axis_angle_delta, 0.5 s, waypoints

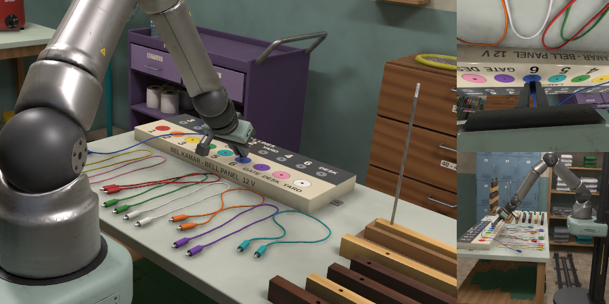R 664 164 68, 66 11 -74, -17 98 -1, 11. Camera -323 -643 573, 70 60 -37, 67 -74 6

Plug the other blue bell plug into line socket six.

position: 0.0 0.0 -0.1; rotation: -0.05 0.95 -0.32 0.2; gripper: 2.4
